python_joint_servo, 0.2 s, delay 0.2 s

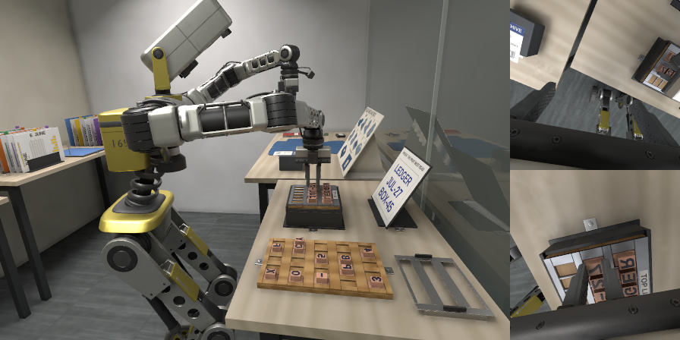R joints 94 -1 -104 65 -80 79 -12, 484 51 849, 0 0 -100, 97 -23 0, 21. L joints 127 51 -107 91 113 -101 39, 447 276 1067, 0 0 -100, 0 -100 0, 110. Torso joints 343. Base. Camera 274 -892 1183, 2 96 -28, 100 -3 -5
right.servo_j([1.637, -0.021, -1.823, 1.137, -1.400, 1.372, -0.206])
right.gripper.move(0.021)
left.servo_j([2.210, 0.882, -1.876, 1.591, 1.972, -1.761, 0.686])
left.gripper.move(0.110)
torso.move(0.343)
base.move(0.000, 0.000, 0.000)

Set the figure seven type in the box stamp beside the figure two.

right.servo_j([1.635, -0.022, -1.824, 1.136, -1.401, 1.370, -0.206])
right.gripper.move(0.036)
